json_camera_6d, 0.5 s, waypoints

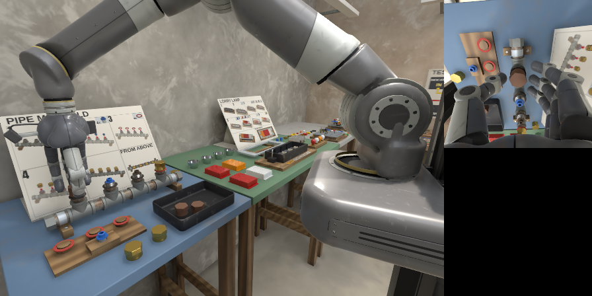R -363 90 567, 1 96 27, -66 -20 73, 45, tips 0 -35 175, 30 33 178, 0 33 178, -30 33 178. Base. Camera 1199, -1 -96 -27
{"arm": {"position": [-0.363, 0.090, 0.567], "rotation": [-0.753, 0.188, -0.631, -0.658, -0.199, 0.726], "gripper": 0.045, "thumb": [0.000, -0.035, 0.175], "index": [0.030, 0.033, 0.178], "middle": [0.000, 0.033, 0.178], "ring": [-0.030, 0.033, 0.178]}, "base": [0.000, 0.000, 0.000]}

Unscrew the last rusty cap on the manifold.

{"arm": {"position": [-0.363, 0.089, 0.566], "rotation": [-0.935, -0.088, 0.343, 0.354, -0.258, 0.899], "gripper": 0.045, "thumb": [0.000, -0.036, 0.176], "index": [0.030, 0.032, 0.178], "middle": [0.000, 0.033, 0.179], "ring": [-0.030, 0.032, 0.178]}, "base": [0.000, 0.000, 0.000]}
